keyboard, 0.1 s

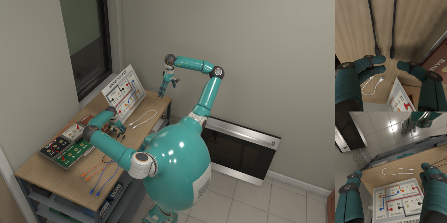R 70 1057 1475, 0 100 0, -61 0 -79, 126, tips 0 -75 146, 12 74 147, -12 74 147. L -257 1343 1348, 13 97 21, -96 6 29, 22, tips 0 20 130, 12 -19 131, -12 -19 131. Base. Camera 1386, 4 64 76, 100 -7 0

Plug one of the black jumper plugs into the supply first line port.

L> f10 q1
